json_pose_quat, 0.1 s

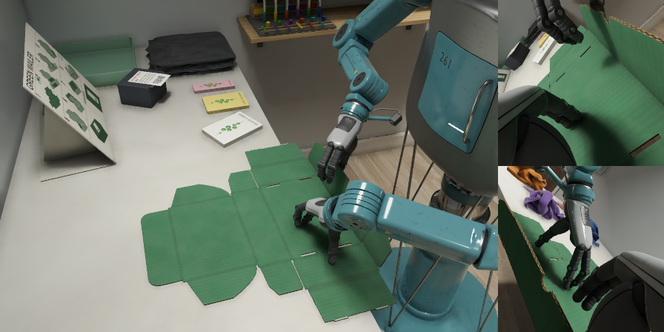R 355 -44 66, 24 18 -95, 77 57 30, 45, tips 15 15 125, 21 75 125, 5 75 125. L 446 93 15, 9 -1 -100, -17 98 -3, 96, tips 15 13 122, 21 -106 124, 3 -106 125. Base. Camera 735 675 722, -19 -76 -62, -97 25 -1
{"right": {"position": [0.355, -0.044, 0.066], "rotation": [0.066, 0.444, 0.883, 0.135], "gripper": 0.045, "thumb": [0.015, 0.015, 0.125], "index": [0.021, 0.075, 0.125], "middle": [0.005, 0.075, 0.125]}, "left": {"position": [0.446, 0.093, 0.015], "rotation": [0.046, -0.087, 0.995, -0.011], "gripper": 0.096, "thumb": [0.015, 0.013, 0.122], "index": [0.021, -0.106, 0.124], "middle": [0.003, -0.106, 0.125]}, "base": [0.000, 0.000, 0.000]}

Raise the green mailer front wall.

{"right": {"position": [0.386, -0.042, 0.067], "rotation": [0.044, 0.455, 0.885, 0.088], "gripper": 0.029, "thumb": [0.014, 0.026, 0.124], "index": [0.021, 0.075, 0.126]}, "left": {"position": [0.445, 0.097, -0.005], "rotation": [0.037, -0.084, 0.996, -0.002], "thumb": [0.013, 0.008, 0.123], "middle": [0.003, -0.111, 0.126]}}
